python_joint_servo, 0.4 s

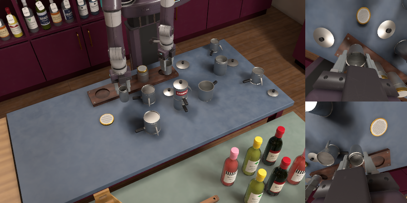R joints 27 60 4 99 0 16 -16, 423 -372 945, 0 0 -100, -17 -98 0, 45. L joints -46 51 33 85 0 11 71, 321 -79 904, 0 0 -100, 42 -91 0, 53. Torso joints 878. Base. Camera 1462 -651 1972, -64 26 -73, 43 90 -5
right.servo_j([0.465, 1.049, 0.072, 1.736, -0.005, 0.281, -0.286])
right.gripper.move(0.045)
left.servo_j([-0.800, 0.883, 0.575, 1.483, -0.006, 0.196, 1.242])
left.gripper.move(0.053)
torso.move(0.878)
base.move(0.000, 0.000, 0.000)

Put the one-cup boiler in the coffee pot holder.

right.servo_j([0.464, 1.049, 0.072, 1.736, -0.006, 0.282, -0.284])
right.gripper.move(0.035)
left.servo_j([-0.870, 0.897, 0.594, 1.488, 0.006, 0.157, 1.292])
left.gripper.move(0.044)
